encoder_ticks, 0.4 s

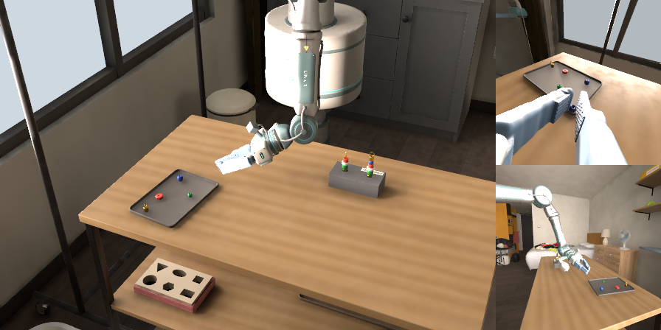R joints -29 73 89 -91 64 -9, 660 92 65, 56 -71 -42, -82 -54 -18, 11. Torso joints 266. Base. Camera 1719 968 989, -67 -49 -56, -58 82 -3
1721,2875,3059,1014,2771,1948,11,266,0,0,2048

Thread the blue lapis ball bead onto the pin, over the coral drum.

1687,2871,2996,1189,2797,1987,9,266,0,0,2048
